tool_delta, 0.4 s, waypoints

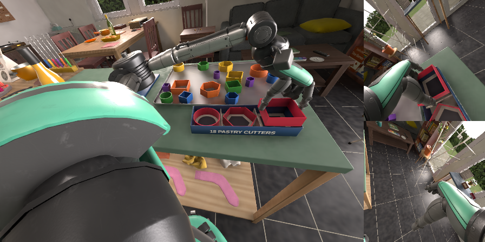R 468 -11 -87, 0 100 -1, 84 1 55, 96, tips 15 -12 123, 21 106 124, 4 106 125, -13 107 122, -28 104 102. L 251 278 297, -1 100 -1, -99 -1 15, 60, tips 15 4 125, 15 -97 126, 6 -45 63, -10 -42 56, -22 -42 51. Base. Head 57 40. Camera 354, -10 70 70, 99 14 0

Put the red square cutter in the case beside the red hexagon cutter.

R500500500 L499500518500500500486t500500500i500500500m500500500r500500500l501501501 B500500500 E499500
